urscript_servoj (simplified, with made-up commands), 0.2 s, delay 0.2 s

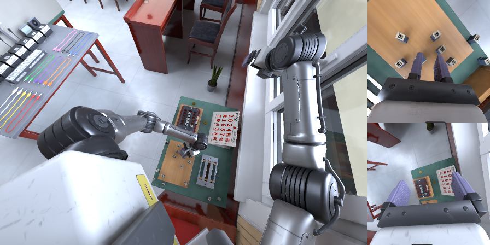R joints 79 -12 -59 57 56 -77 28, 633 206 518, 35 45 -82, 57 -80 -19, 94. L joints 16 24 -57 91 53 -108 43, 257 143 55, -61 9 -79, 16 99 -1, 28. Torso joints 511. Base. Head 57 68. Camera 191 48 875, 20 31 -93, 84 -54 0
right: servoj([1.3832, -0.2140, -1.0223, 0.9918, 0.9823, -1.3368, 0.4857])
right: rq_move(0)
left: servoj([0.2759, 0.4241, -0.9897, 1.5824, 0.9214, -1.8859, 0.7549])
left: rq_move(179)
set_torso([0.511])
set_base([0.000, 0.000, 0.0000])
set_head([0.9984, 1.1880])

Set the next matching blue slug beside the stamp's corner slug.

left: servoj([0.1954, 0.4940, -0.8084, 1.4842, 1.3128, -1.6377, 1.1247])
set_base([0.000, 0.000, 0.0001])
